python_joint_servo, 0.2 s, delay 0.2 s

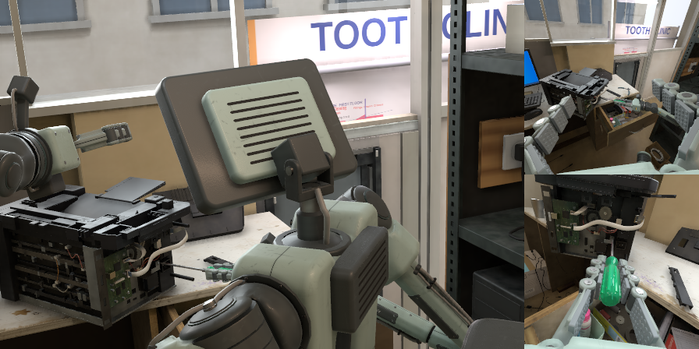R joints -41 14 34 142 -134 24 -9, 437 -383 832, 99 -5 -10, -6 -100 -7, 20. L joints 65 47 -4 132 -70 68 28, 368 68 1216, 28 -95 -13, -92 -30 26, 116. Torso joints 277. Camera -230 761 1399, 42 -87 -26, -91 -42 -6
right.servo_j([-0.715, 0.245, 0.586, 2.476, -2.343, 0.420, -0.151])
right.gripper.move(0.020)
left.servo_j([1.133, 0.814, -0.076, 2.298, -1.222, 1.193, 0.482])
left.gripper.move(0.116)
torso.move(0.277)

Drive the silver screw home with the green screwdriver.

right.servo_j([-0.694, 0.173, 0.519, 2.490, -2.569, 0.387, -0.907])
right.gripper.move(0.000)
left.servo_j([1.130, 0.814, -0.076, 2.300, -1.222, 1.192, 0.482])
torso.move(0.278)
